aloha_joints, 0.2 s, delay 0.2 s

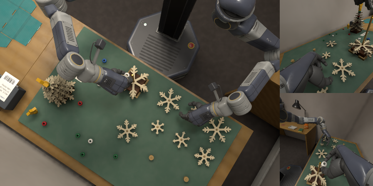R joints 31 94 -70 75 127 -85 -19, 447 -27 254, -40 13 -91, 22 97 4, 8, tips 16 29 124, 15 61 125, 7 44 69, -10 41 61, -21 40 56. L joints 84 66 -80 106 94 -66 2, 441 245 100, -11 -42 -90, -94 35 -5, 25, tips 15 -19 124, 15 -75 126, 7 -43 74, -10 -40 66, -21 -39 59. Torso joints 513. Base. Camera 582 96 1173, -11 -5 -99, -44 90 0
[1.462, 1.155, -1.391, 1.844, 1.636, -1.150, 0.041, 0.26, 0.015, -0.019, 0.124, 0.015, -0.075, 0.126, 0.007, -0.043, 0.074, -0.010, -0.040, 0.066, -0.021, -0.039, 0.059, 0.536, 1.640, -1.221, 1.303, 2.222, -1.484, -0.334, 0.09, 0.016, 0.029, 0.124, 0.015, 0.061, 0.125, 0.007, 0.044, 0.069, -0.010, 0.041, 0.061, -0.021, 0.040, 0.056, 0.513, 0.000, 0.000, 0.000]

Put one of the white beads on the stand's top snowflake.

[1.473, 1.176, -1.313, 1.502, 1.835, -1.351, -0.411, 0.26, 0.015, -0.019, 0.125, 0.015, -0.075, 0.126, 0.007, -0.044, 0.075, -0.010, -0.040, 0.065, -0.021, -0.039, 0.058, 0.538, 1.639, -1.221, 1.305, 2.222, -1.483, -0.334, 0.00, 0.016, 0.035, 0.123, 0.016, 0.056, 0.124, 0.007, 0.044, 0.069, -0.010, 0.041, 0.062, -0.021, 0.040, 0.056, 0.513, 0.000, 0.000, 0.000]
